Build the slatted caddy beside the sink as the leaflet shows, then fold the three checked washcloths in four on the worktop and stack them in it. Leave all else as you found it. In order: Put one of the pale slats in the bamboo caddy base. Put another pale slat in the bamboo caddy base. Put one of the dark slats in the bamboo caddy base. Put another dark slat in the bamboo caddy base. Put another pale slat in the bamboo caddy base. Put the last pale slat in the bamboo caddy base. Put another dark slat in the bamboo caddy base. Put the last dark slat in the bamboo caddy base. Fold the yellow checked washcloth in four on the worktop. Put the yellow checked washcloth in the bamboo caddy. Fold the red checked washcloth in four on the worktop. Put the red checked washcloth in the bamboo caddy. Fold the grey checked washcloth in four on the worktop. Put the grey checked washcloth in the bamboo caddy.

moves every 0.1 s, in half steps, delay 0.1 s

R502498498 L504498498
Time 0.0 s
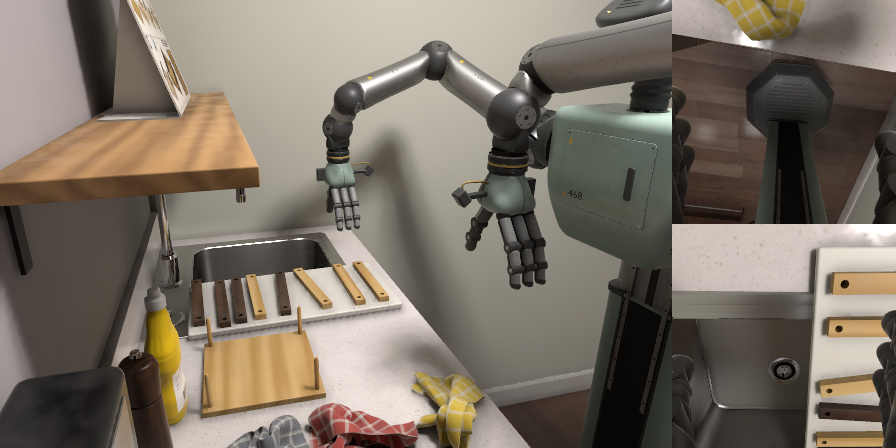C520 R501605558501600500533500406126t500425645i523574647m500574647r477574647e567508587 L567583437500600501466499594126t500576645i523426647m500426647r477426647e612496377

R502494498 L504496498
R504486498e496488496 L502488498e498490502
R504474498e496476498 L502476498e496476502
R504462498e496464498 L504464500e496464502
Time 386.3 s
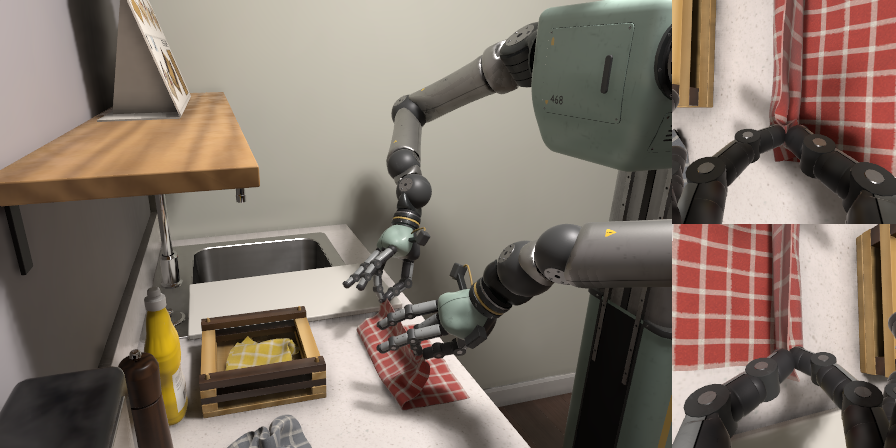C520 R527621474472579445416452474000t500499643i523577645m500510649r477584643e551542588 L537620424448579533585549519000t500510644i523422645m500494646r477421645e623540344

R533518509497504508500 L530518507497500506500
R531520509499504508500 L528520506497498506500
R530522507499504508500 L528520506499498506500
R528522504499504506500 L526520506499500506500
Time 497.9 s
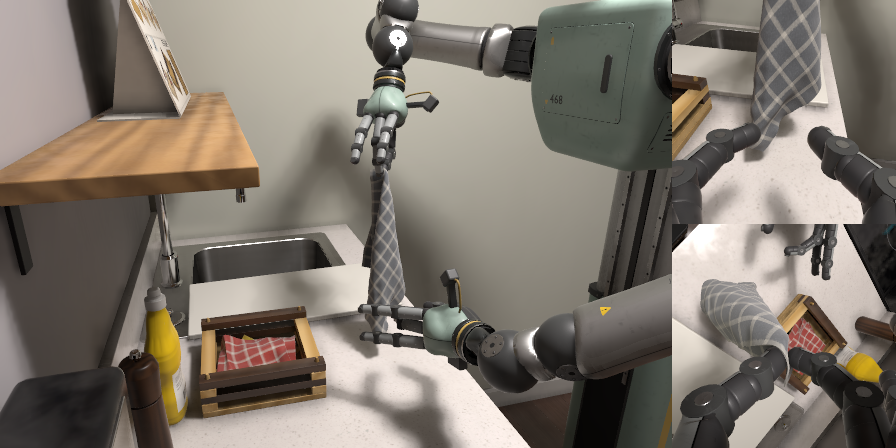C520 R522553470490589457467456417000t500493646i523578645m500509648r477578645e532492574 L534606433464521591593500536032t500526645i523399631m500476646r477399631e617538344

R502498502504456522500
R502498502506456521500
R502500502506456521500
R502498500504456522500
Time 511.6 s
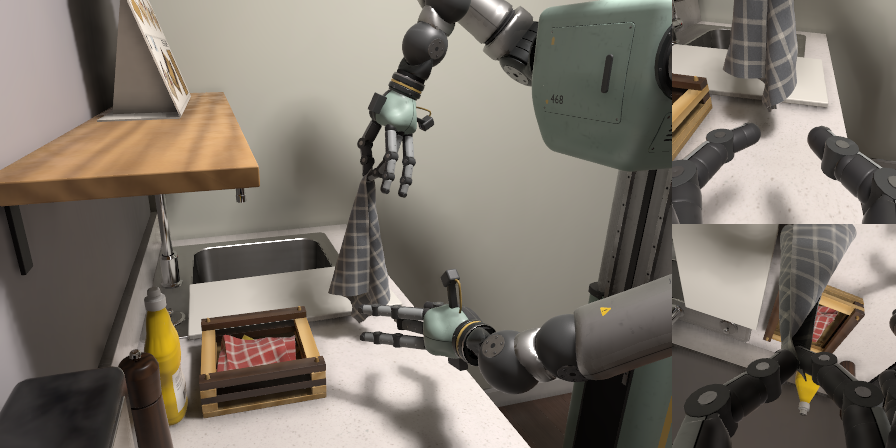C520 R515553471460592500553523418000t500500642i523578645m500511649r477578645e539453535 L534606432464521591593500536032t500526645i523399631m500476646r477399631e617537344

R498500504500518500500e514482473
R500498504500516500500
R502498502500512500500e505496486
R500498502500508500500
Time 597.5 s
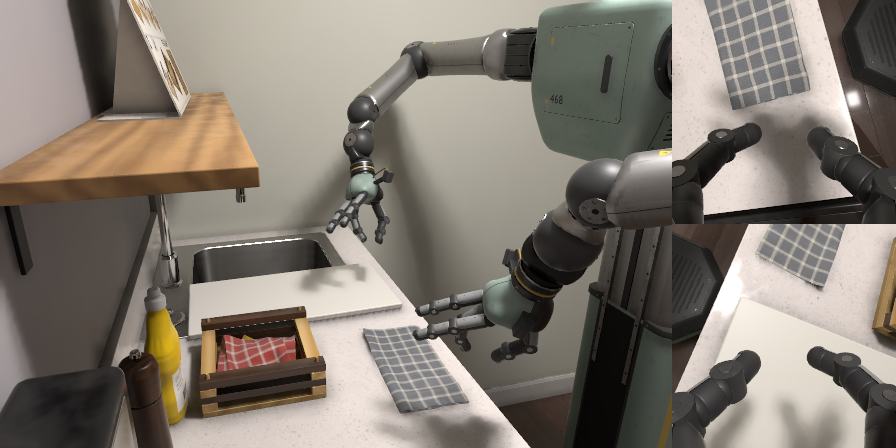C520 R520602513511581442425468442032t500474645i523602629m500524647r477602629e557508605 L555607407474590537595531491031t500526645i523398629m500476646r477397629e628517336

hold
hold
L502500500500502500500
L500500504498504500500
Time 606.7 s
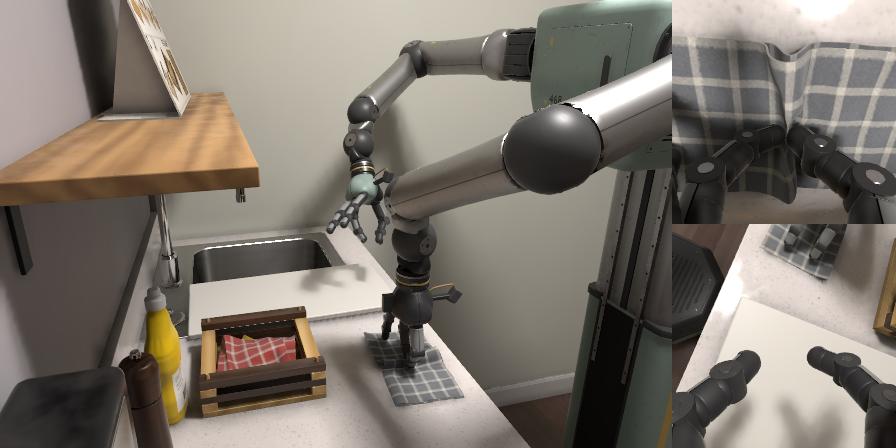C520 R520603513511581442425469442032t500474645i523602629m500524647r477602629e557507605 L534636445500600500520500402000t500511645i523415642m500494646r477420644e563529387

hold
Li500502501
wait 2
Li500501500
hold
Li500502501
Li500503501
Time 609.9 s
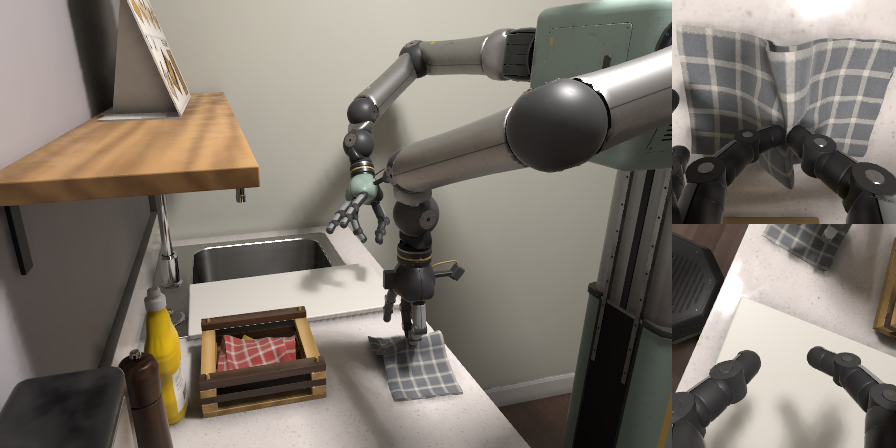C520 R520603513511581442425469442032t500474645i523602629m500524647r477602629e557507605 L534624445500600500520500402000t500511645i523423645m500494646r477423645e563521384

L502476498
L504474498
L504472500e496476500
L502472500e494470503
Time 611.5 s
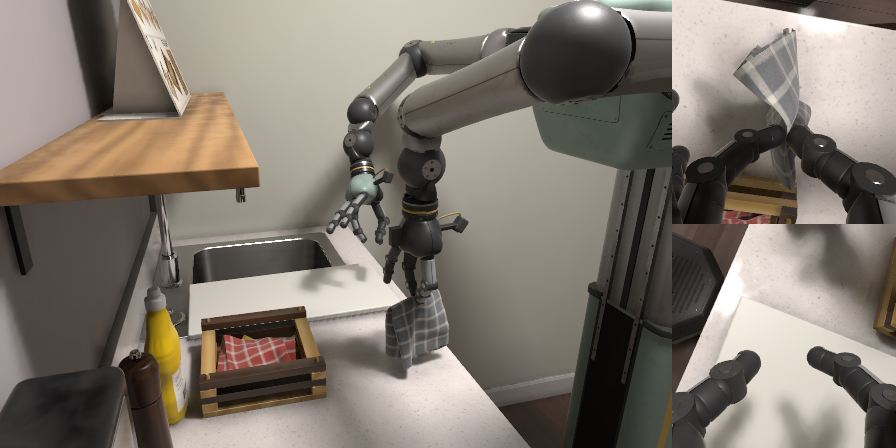C520 R520603513511581442425469442032t500474645i523602629m500524647r477602629e557507605 L536603445502600505535504407000t500511645i523423645m500494646r477423645e563503380

L520494498506476499500
L520494500506474499500
L518492500508474499500
L520494500508476499500
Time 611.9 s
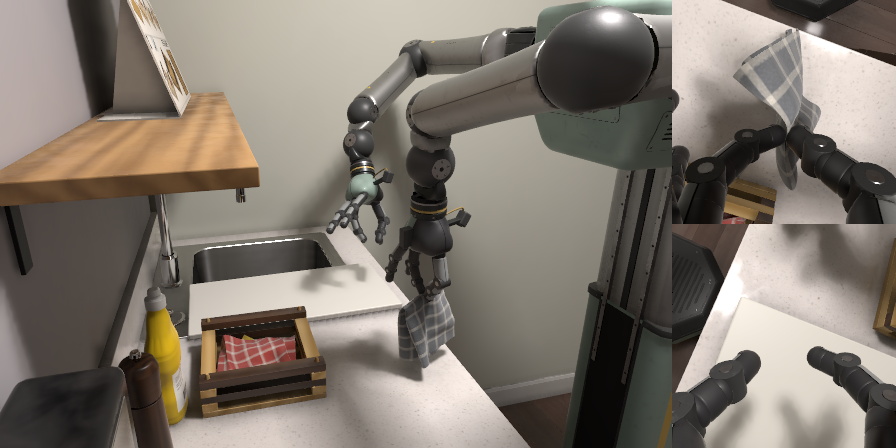C520 R520603513511581442425469442032t500474645i523602629m500524647r477602629e557507605 L540601445502599511554508416000t500511645i523423645m500494646r477423645e567505374

L520494498506476497500
L520494498506476497500
L520494498506476499500
L520494500506476499500
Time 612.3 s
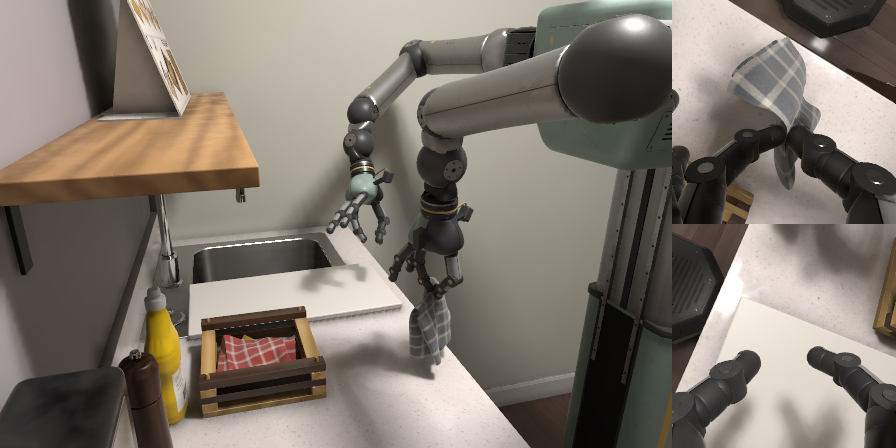C520 R520603513511581442425469442032t500474645i523602629m500524647r477602629e557507605 L544600445502599516569510428000t500511645i523423645m500494646r477423645e570507369

L520494500508476499500
L522496500508476499500
L524496500506474501500
L524496502506474503500e516504481
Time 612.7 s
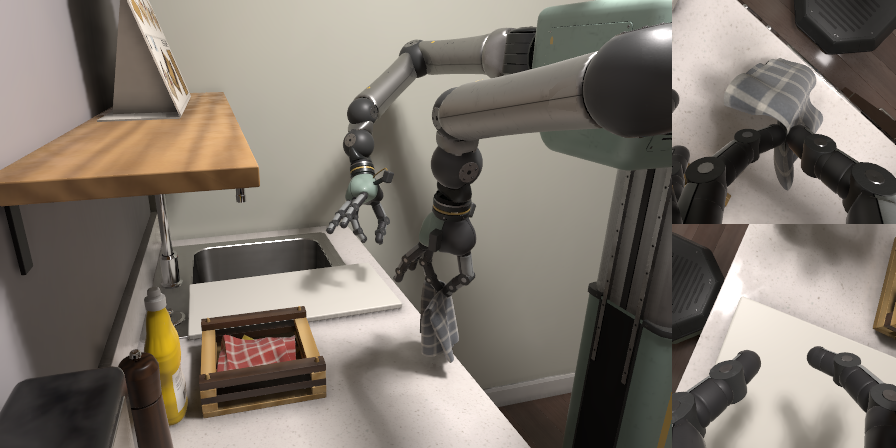C520 R520603513511581442425469442032t500474645i523602629m500524647r477602629e557507605 L548599445500598520579513440000t500511645i523423645m500494646r477423645e573509365

L526498504506476503500
L526498502506476503500
L526498502506476503500
L526498502508476503500
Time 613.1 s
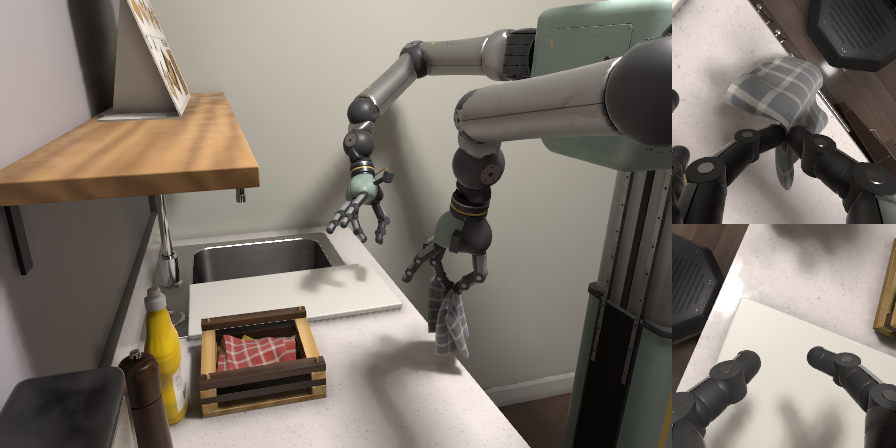C520 R520603513511581442425469442032t500474645i523602629m500524647r477602629e557507605 L552599446494597524589516457000t500511645i523423645m500494646r477423645e577510361

L526498502508476503500
L526498502506476503500
L526498502506476503500
L526500502506474503500
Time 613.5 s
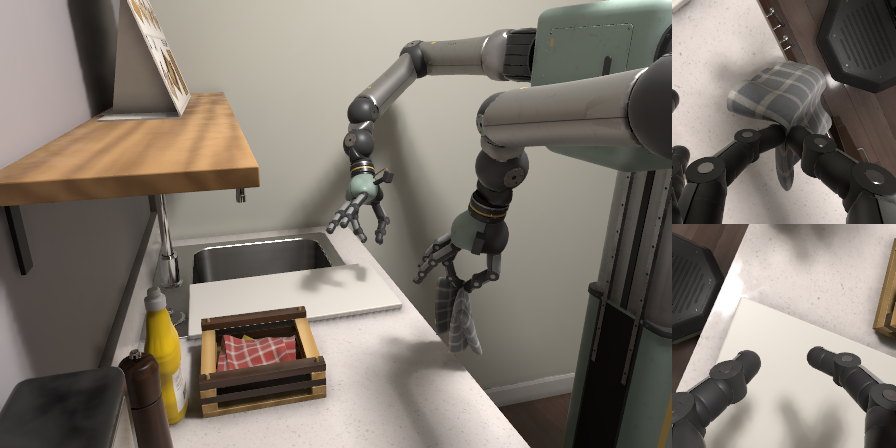C520 R520603513511581442425469442032t500474645i523602629m500524647r477602629e557507605 L557599447487596527595520475000t500511645i523423645m500494646r477423645e580513358

L526500502506474503500
L526498504506476503500
L526498504506476505500
L526498502506476505500
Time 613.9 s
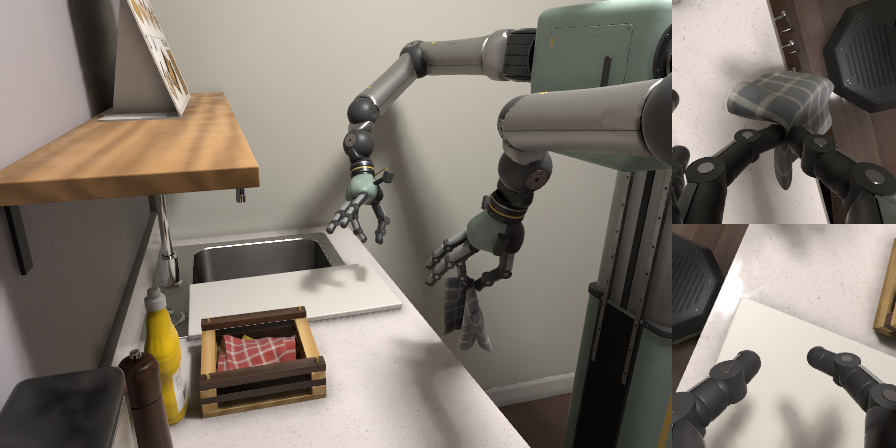C520 R520603513511581442425469442032t500474645i523602629m500524647r477602629e557507605 L562599448480594528597522494000t500511645i523423645m500494646r477423645e583516356

L524498502506478503500e512528497
L520498504504482502500e518562498
L515500507504490502500e534606507
L510502501502494500500e547626514
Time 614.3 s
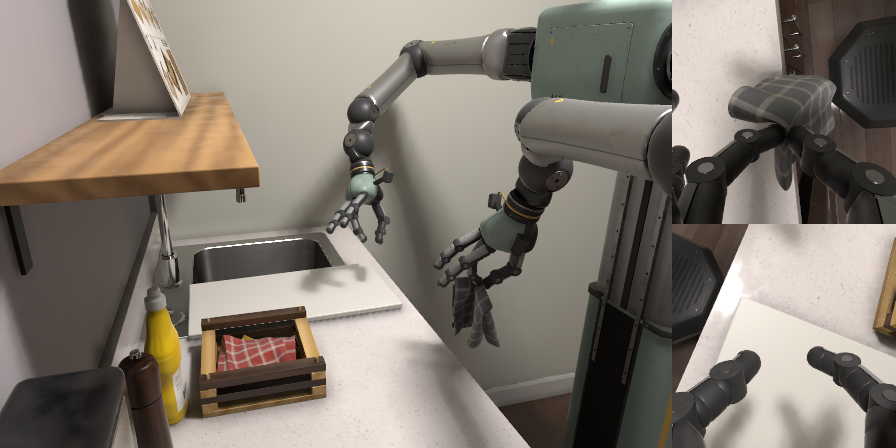C520 R520603513511581442425469442032t500474645i523602629m500524647r477602629e557507605 L566598449474592528597524509000t500511645i523423645m500494646r477423645e585523356

L507502495500496500500e539588512
Le516534505
hold
L500498500
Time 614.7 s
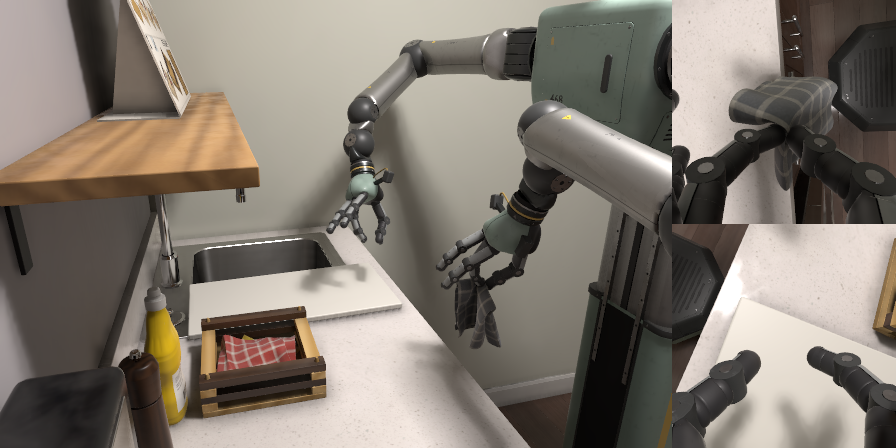C520 R520603513511581442425469442032t500474645i523602629m500524647r477602629e557507605 L567599449474592528596524512000t500511645i523423645m500494646r477423645e593541358

hold
hold
hold
hold
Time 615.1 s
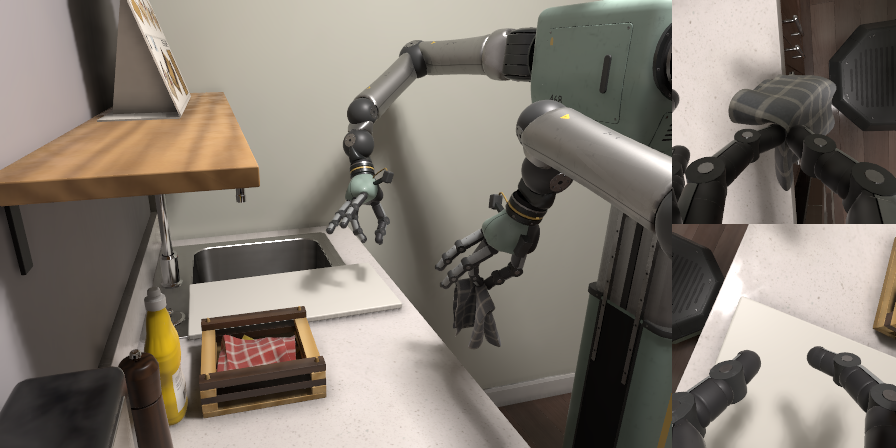C520 R520603513511581442425469442032t500474645i523602629m500524647r477602629e557507605 L566599449474592528596524512000t500511645i523423645m500494646r477423645e592541358

hold
hold
hold
hold
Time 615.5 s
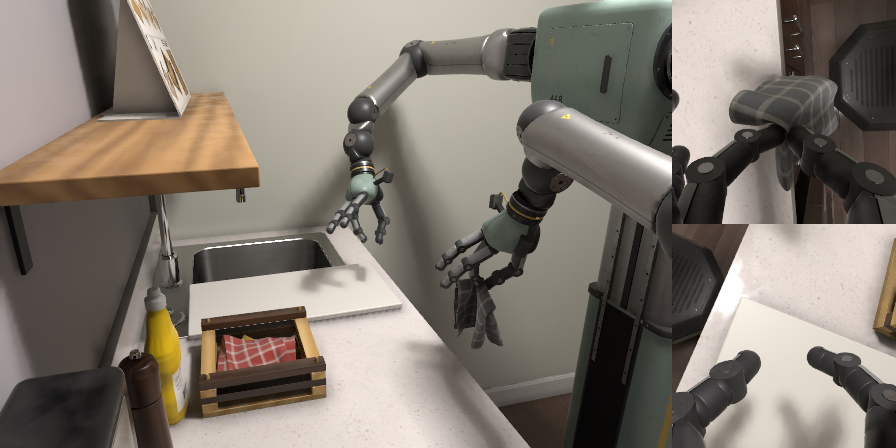C520 R520603513511581442425469442032t500474645i523602629m500524647r477602629e557507605 L566599449474592528596524512000t500511645i523423645m500494646r477423645e592541358

hold
hold
hold
hold
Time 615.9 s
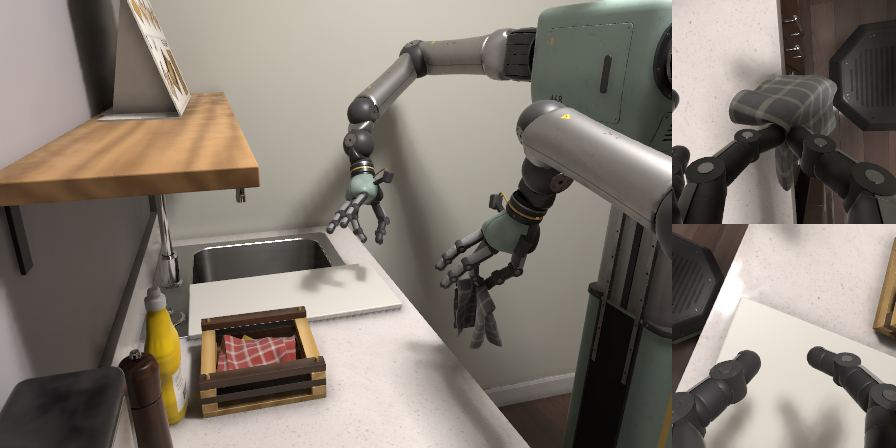C520 R520603513511581442425469442032t500474645i523602629m500524647r477602629e557507605 L566599449474592528596524512000t500511645i523423645m500494646r477423645e592541358

hold
hold
hold
hold
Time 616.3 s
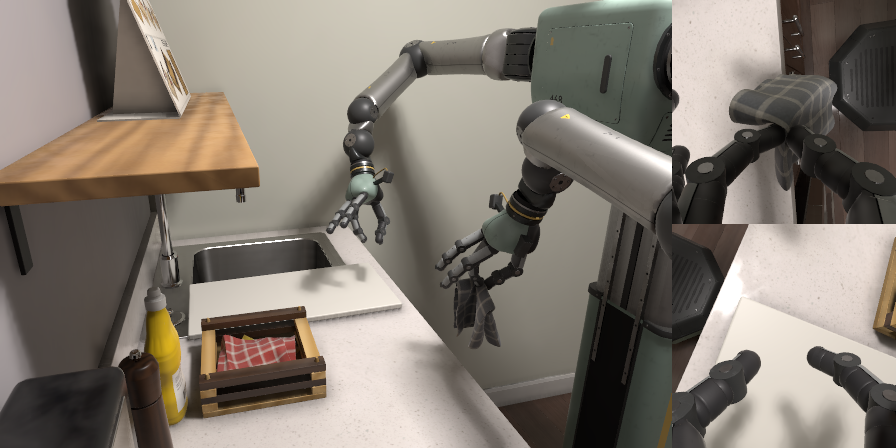C520 R520603513511581442425469442032t500474645i523602629m500524647r477602629e557507605 L566599449474592528596524512000t500511645i523423645m500494646r477423645e592541358

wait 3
L504500498
L506500497496504498500e490486499
L507502495492508495500e476472502
L507502493491512493500e470464503
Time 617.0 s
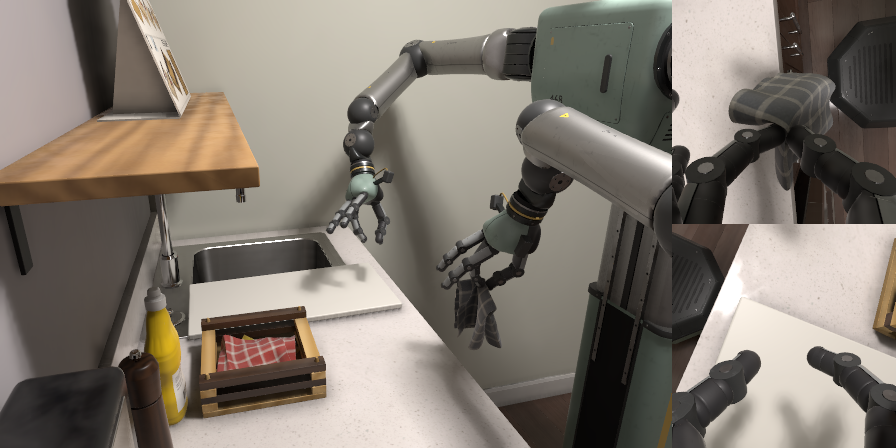C520 R520602513511581442425469442032t500474645i523602629m500524647r477602629e557507605 L567599448475593527597523509000t500511645i523423645m500494646r477423645e591540358

L507504489489516491500e469460505
L509506487487518489500e467456509
L509506485485518489500e467458513
L509506485485518489500e467460515
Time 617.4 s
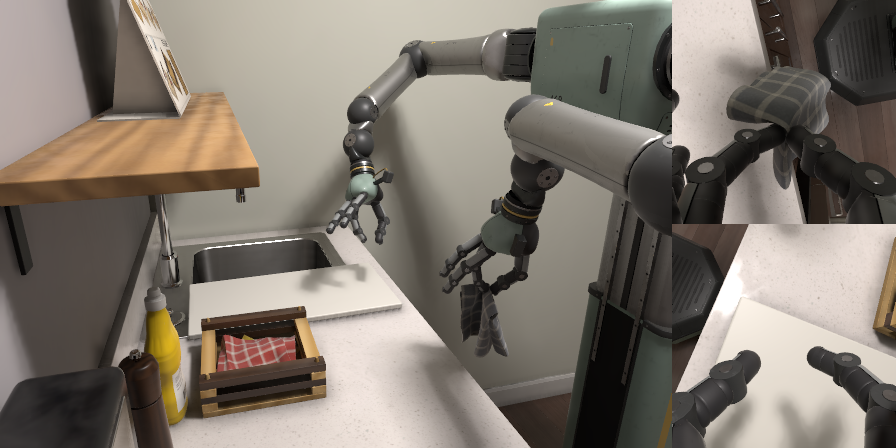C520 R520603513511581442425469442032t500474645i523602629m500524647r477602629e557507605 L568601446485597521599516496000t500511645i523422645m500494646r477423645e585531359

L509508487485518491500e464458521
L509508487483518492500e459458527
L511506485483518492500e461458533
L511508485480516494500e458458538
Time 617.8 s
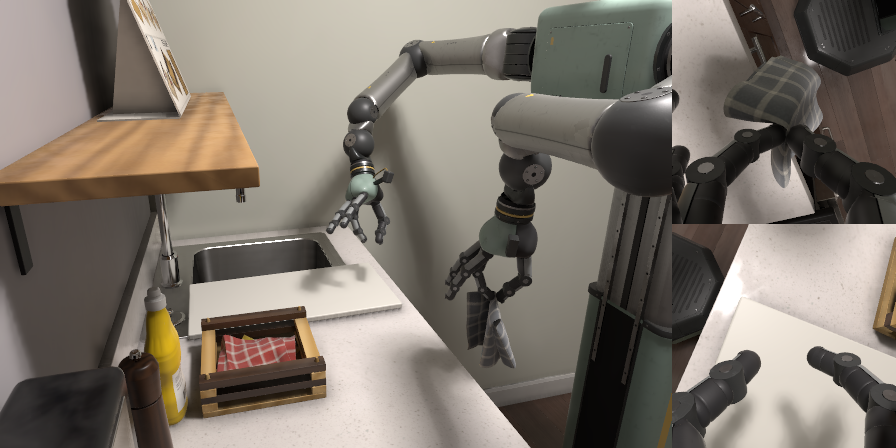C520 R520603513511581442425469442032t500474645i523602629m500524647r477602629e557507605 L570603443494599509597507479000t500511645i523422645m500494646r477423645e574520366

L511508485480514494500e458456546
L511508485480514494500e459456551
L511508487482514496500e466464543
L509506487484512497500e472468544
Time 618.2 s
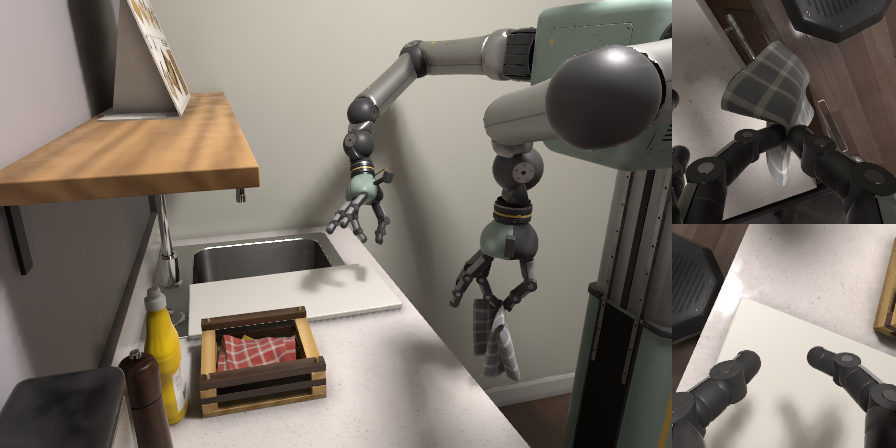C520 R520603513511581442425469442032t500474645i523602629m500524647r477602629e557507605 L572605440498600496595501469000t500511645i523422645m500494646r477423645e568513373

L509504489488508497500e479472534
L505502492492506497500e486478521
L504502496e493486511
Le498492504
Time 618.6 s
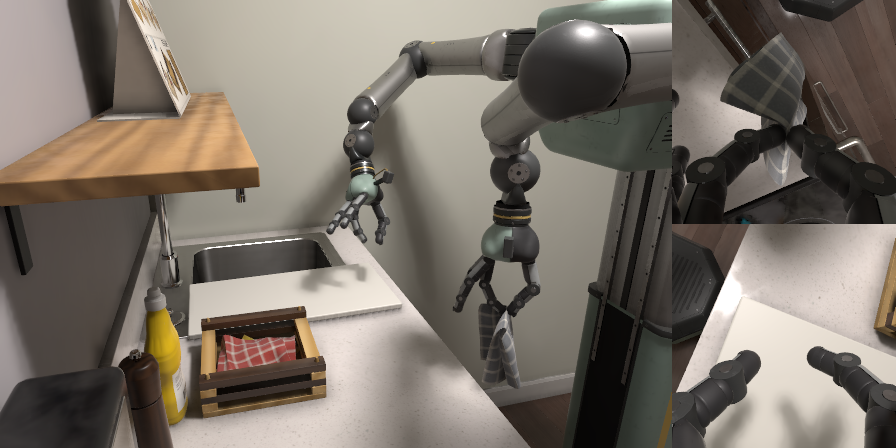C520 R520603513511581442425469442032t500474645i523602629m500524647r477602629e557507605 L573606439500599489593496463000t500511645i523422645m500494646r477423645e563508381

hold
hold
hold
hold
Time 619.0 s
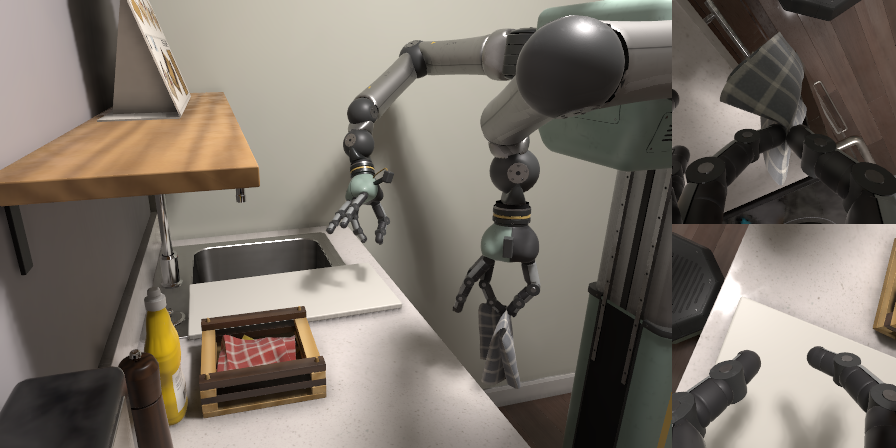C520 R520603513511581442425469442032t500474645i523602629m500524647r477602629e557507605 L573606439500599489593496463000t500511645i523422645m500494646r477423645e562506381

hold
hold
hold
hold
hold
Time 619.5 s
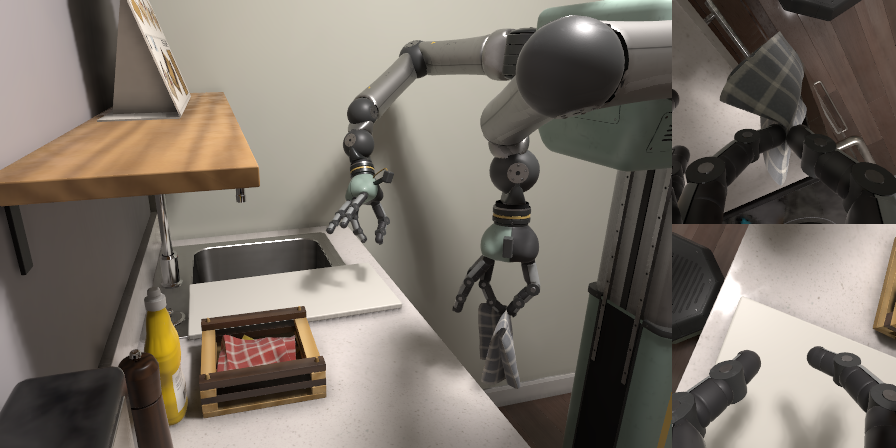C520 R520603513511581442425469442032t500474645i523602629m500524647r477602629e557507605 L573606439500599489593496463000t500511645i523422645m500494646r477423645e562506381

hold
hold
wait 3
L504500502
L503500508502502502500e493486511
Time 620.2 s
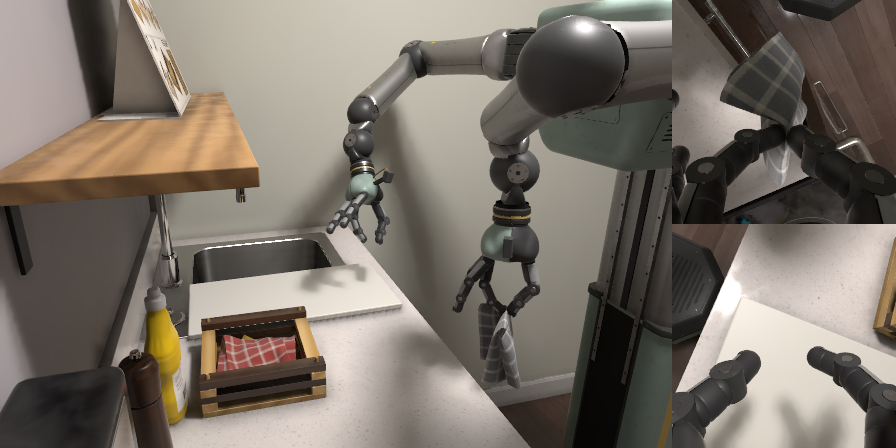C520 R520603513511581442425469442032t500474645i523602629m500524647r477602629e557507605 L573606439500599489593496463000t500511645i523422645m500494646r477423645e562506381

L501504514e488484521
L500506520502504500500e488492525
L502506526502504500500e490510519
L501508530502504500500e490520521
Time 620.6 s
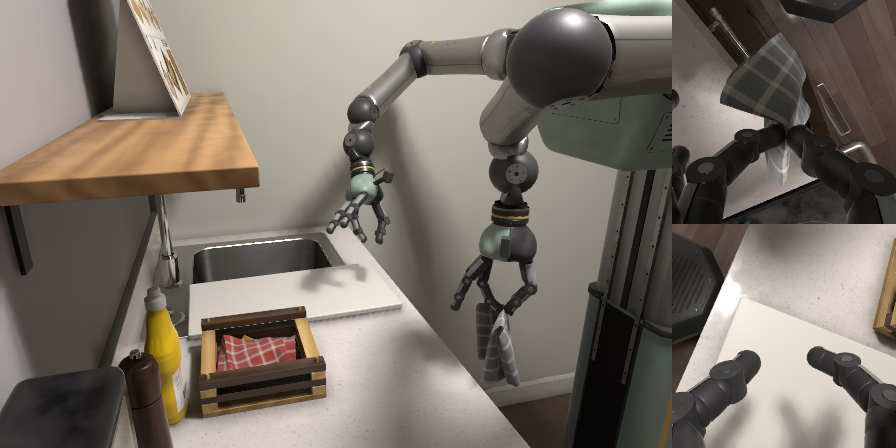C520 R520603513511581442425469442032t500474645i523602629m500524647r477602629e557507605 L573607443499599490592497461000t500511645i523422645m500494646r477423645e560505387

L501512530502504500500e490520523
L499512530502504502500
L498516528
L500520524502502502500
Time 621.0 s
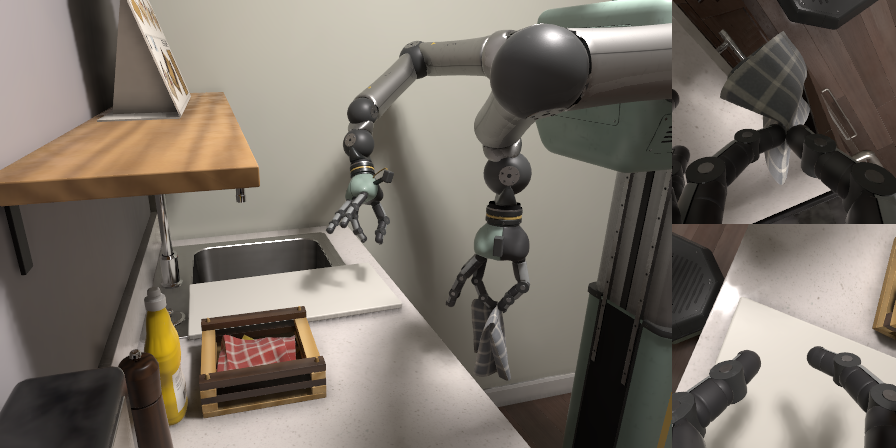C520 R520602513511581442425469442032t500474645i523602629m500524647r477602629e557507605 L573609449498600491591498459000t500511645i523422645m500494646r477423645e558508391

L498522522504500502500
L498524522504500502500
L498526520504500502500
L496526518
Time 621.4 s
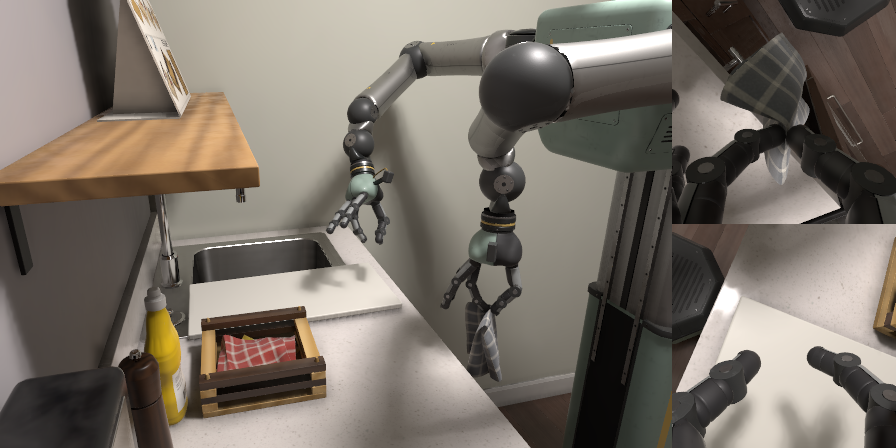C520 R520603513511581442425469442032t500474645i523602629m500524647r477602629e557507605 L572614454497600493591499459000t500511645i523422645m500494646r477423645e557513396

L497524516504500502500
L495522514504498502500
L493522505504496502500
L492522501504494502500
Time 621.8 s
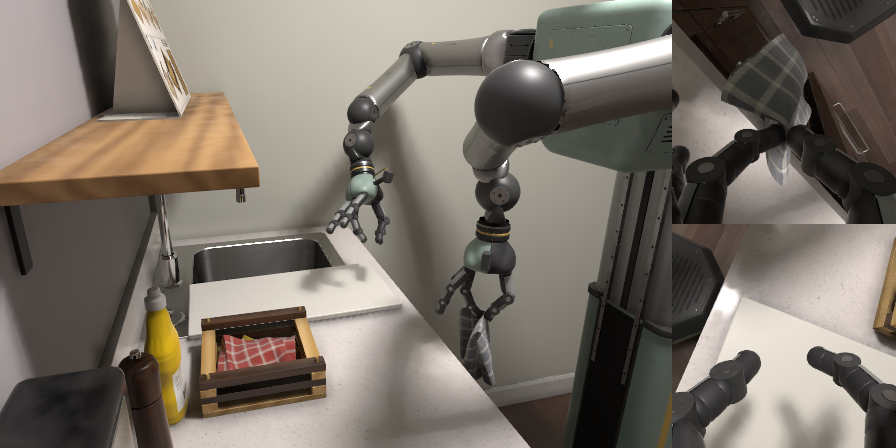C520 R520603513511581442425469442032t500474645i523602629m500524647r477602629e557507605 L570620458496600495591502459000t500511645i523422645m500494646r477423645e557518398

L490522497504492500500
L490520495504492500500
L488514495506492501500
L486512495506492503500
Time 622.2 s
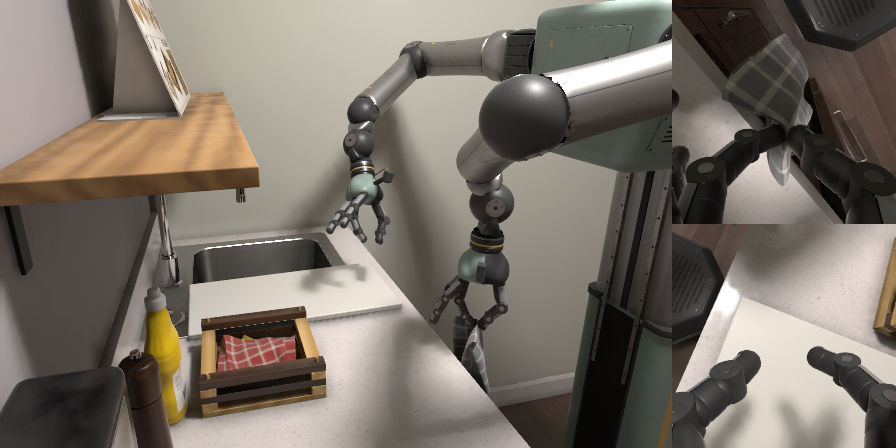C520 R520603513511581442425469442032t500474645i523602629m500524647r477602629e557507605 L568625458496600497593503464000t500511645i523422645m500494646r477423645e558521396

L487508493504490502500
L487506491504490500500
L485504493504490500500
L485504493504490502500
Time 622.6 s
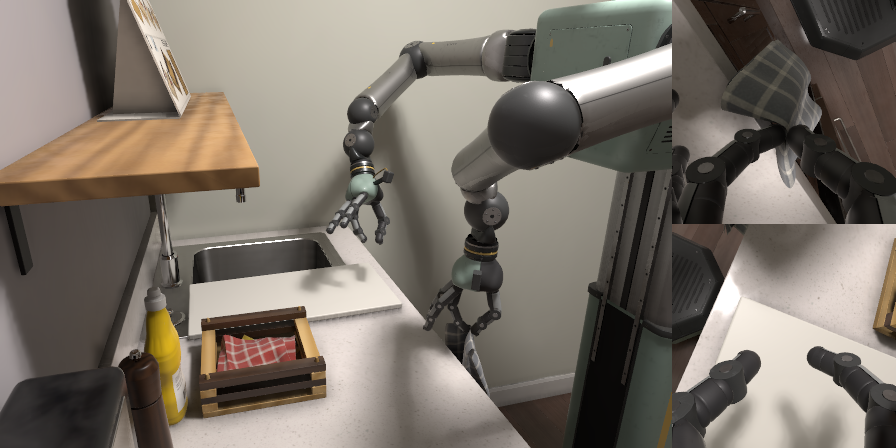C520 R520603513511581442425469442032t500474645i523602629m500524647r477602629e557507605 L564627457495600500596505471000t500511645i523422645m500494646r477423645e560523391

L485502493506488503500e507496485
L485502493506488503500
L485502493506488503500
L485504493506486503500
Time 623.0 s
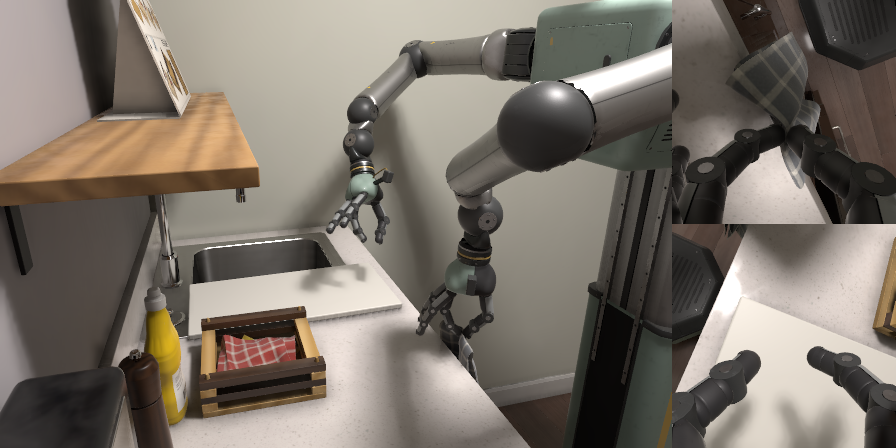C520 R520603513511581442425469442032t500474645i523602629m500524647r477602629e557507605 L559628455493600503598507481000t500511645i523422645m500494646r477423645e562523387

L485502493506486503500
L485500491506486503500
L485500493506486503500
L485500493506486503500
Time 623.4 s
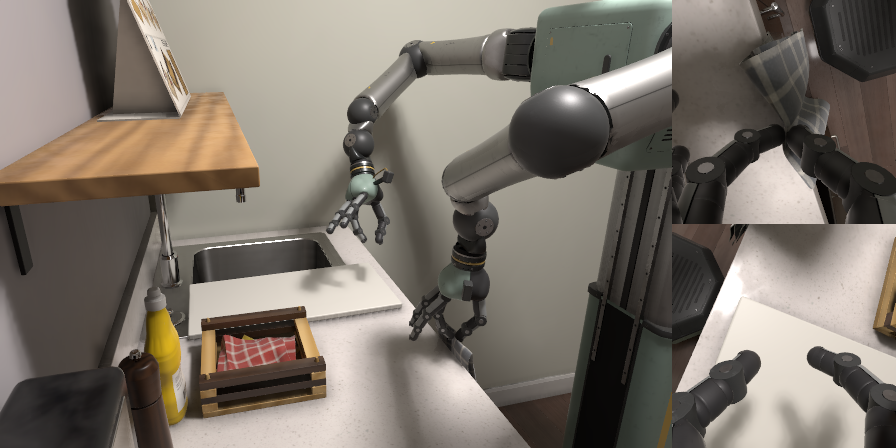C520 R520603513511581442425469442032t500474645i523602629m500524647r477602629e557507605 L556629454492599506599509490000t500511645i523422645m500494646r477423645e563523384

L486500495506488501500
L488500495506488501500
L492500495504492502500
L496500496502494502500
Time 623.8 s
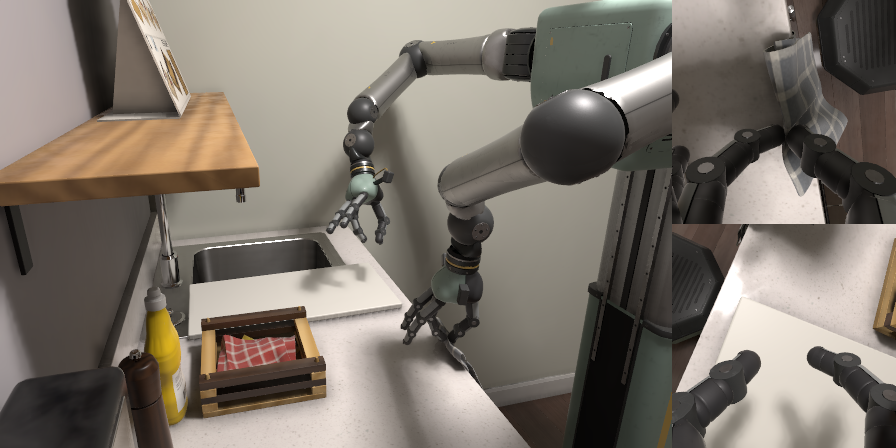C520 R520603513511581442425469442032t500474645i523602629m500524647r477602629e557507605 L552629453490599509600510500000t500511645i523422645m500494646r477423645e566524380

L500498498
hold
hold
hold
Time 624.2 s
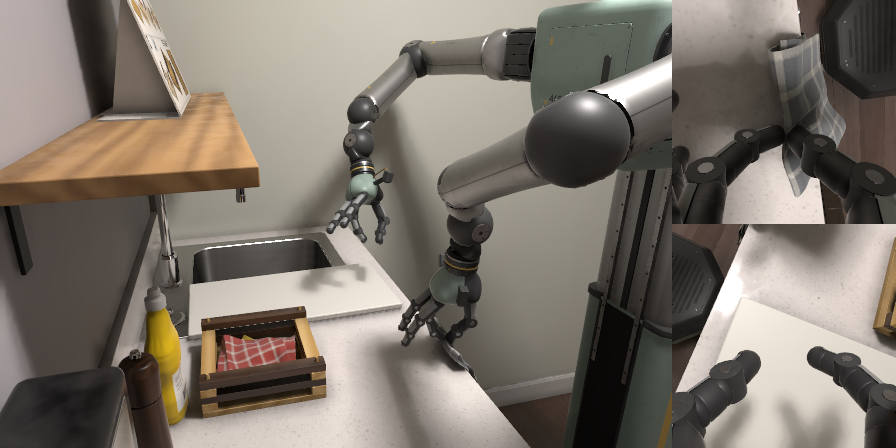C520 R520603513511581442425469442032t500474645i523602629m500524647r477602629e557507605 L551629453489599510599510503000t500511645i523422645m500494646r477423645e566524379

hold
hold
hold
hold
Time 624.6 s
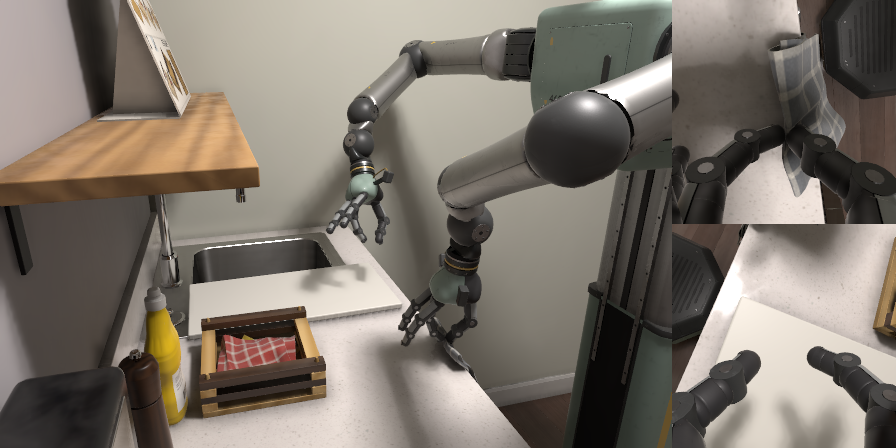C520 R520603513511581442425469442032t500474645i523602629m500524647r477602629e557507605 L551629453489599510599510503000t500511645i523422645m500494646r477423645e566524379

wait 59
L500500498
L496500498502498500500
L490498497502496500500
L486498497502496502500
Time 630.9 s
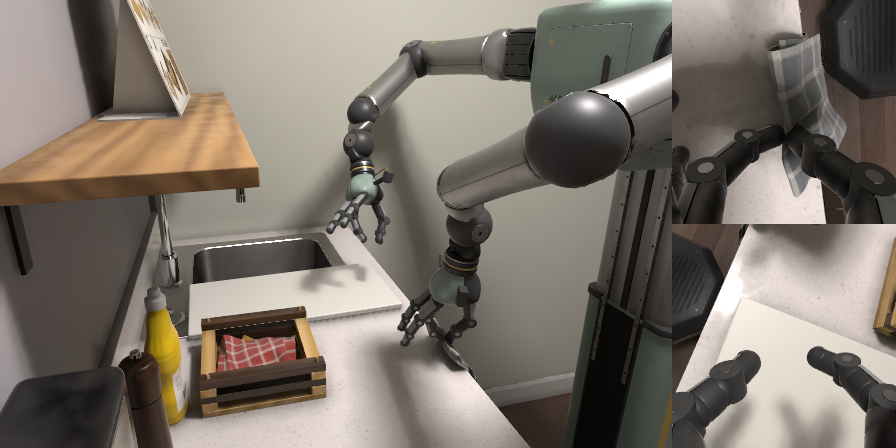C520 R520603513511581442425469442032t500474645i523602629m500524647r477602629e557507605 L551629453489599510599510504000t500511645i523422645m500494646r477423645e566525379

L482498496502494502500
L480500496502492502500
L478500498502492502500e498496500
L478498496502494502500e498494500
